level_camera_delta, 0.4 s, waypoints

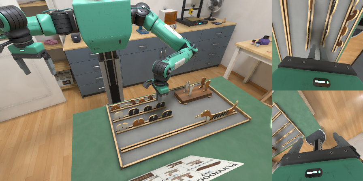R -427 297 503, 0 100 1, -100 0 7, 110. L 115 553 578, 1 100 1, -33 0 95, 16. Base. Camera 687, -2 64 77, 100 3 0

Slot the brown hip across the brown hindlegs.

R499500500500500500500 L373543404499500500500 B500500500
